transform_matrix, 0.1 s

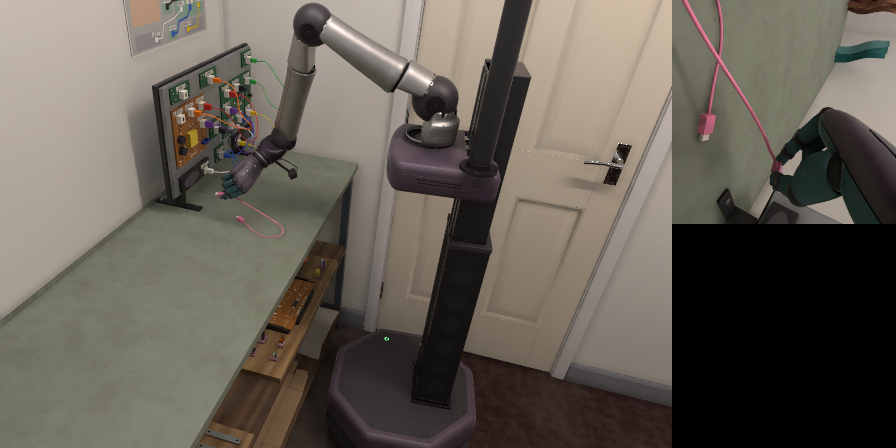R 617 42 943, 79 -3 -61, -6 99 -13, 1, tips 14 35 124, 16 58 126, 6 45 64, -10 43 57, -22 41 52. Base. Camera 120 1258 1667, 11 -84 -53, -98 -17 7
matrix: -0.608 -0.060 0.791 0.617 -0.140 0.990 -0.033 0.042 -0.781 -0.131 -0.610 0.943; gripper: 0.001; thumb: 0.014 0.035 0.124; index: 0.016 0.058 0.126; middle: 0.006 0.045 0.064; ring: -0.010 0.043 0.057; little: -0.022 0.041 0.052
base: 0.000 0.000 0.000

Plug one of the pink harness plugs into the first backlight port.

matrix: -0.581 -0.043 0.812 0.630 -0.296 0.941 -0.162 0.035 -0.758 -0.334 -0.560 0.981; gripper: 0.000; thumb: 0.016 0.049 0.120; index: 0.018 0.045 0.122; ring: -0.010 0.042 0.057; little: -0.021 0.041 0.052
